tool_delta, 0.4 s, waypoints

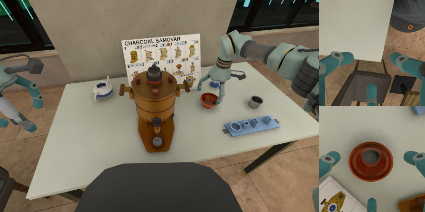R 264 473 523, 0 100 0, -79 -1 -61, 112, tips 0 -63 147, 55 32 147, -56 32 146. L -315 261 203, 0 100 0, 76 0 -64, 66, tips 0 41 147, 36 -21 147, -35 -21 147. Base. Camera 571, 0 74 67, 100 0 0

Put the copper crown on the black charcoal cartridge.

R497499533501500499501t500500500i500500500m500500501 L500500500500500500499i500500500m500500500 B500500500
